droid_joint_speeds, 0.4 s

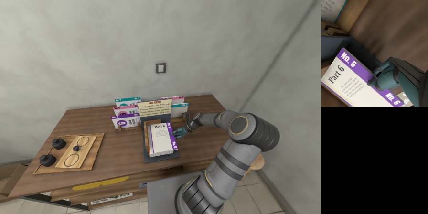R joints 64 34 44 117 16 50 61, 412 0 77, 9 96 -28, -2 -28 -96, 1, tips 12 31 104, 18 44 105, 2 45 104. Torso joints 576. Base. Camera 22 144 695, 73 -13 -67, -17 -99 0

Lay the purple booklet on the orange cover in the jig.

[0.00, 0.00, 0.00, 0.00, 0.00, 0.00, 0.00, 0.94, -0.021, -0.104, 0.062, 0.005, 0.064, 0.036, -0.006, 0.034, 0.017, 0.000, 0.000, 0.000, 0.000]
